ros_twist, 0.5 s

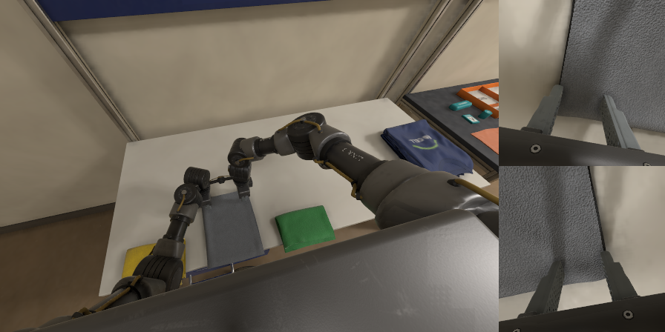R 499 -80 844, 0 0 -100, 100 0 0, 45. L 498 80 845, 0 0 -100, -100 0 0, 46. Base. Head -14 54. Camera 121 -18 1604, 56 -14 -81, -25 -97 0

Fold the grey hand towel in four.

right_twist: {linear: {x: 0.000, y: 0.001, z: -0.013}, angular: {x: 0.00, y: 0.00, z: 0.00}}
right_gripper: {position: 0.045}
left_twist: {linear: {x: 0.000, y: 0.000, z: -0.014}, angular: {x: 0.00, y: 0.00, z: 0.00}}
left_gripper: {position: 0.046}
cmd_vel: {linear: {x: 0.000, y: 0.000}, angular: {z: 0.000}}
head: {pan: 0.00, tilt: 0.00}
